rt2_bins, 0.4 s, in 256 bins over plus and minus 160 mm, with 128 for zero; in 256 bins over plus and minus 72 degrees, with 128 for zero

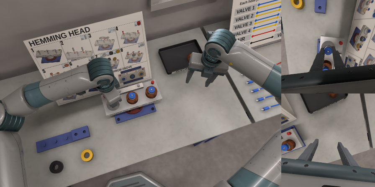R 538 -418 183, 0 0 -100, -43 -90 0, 70. L 550 -53 146, 0 0 -100, 95 33 0, 27. Base. Camera 233 -95 959, 37 -9 -93, -24 -97 0

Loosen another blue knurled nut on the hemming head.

0 128 128 128 128 128 128 117 128 128 128 128 128 153 172 128 128 128
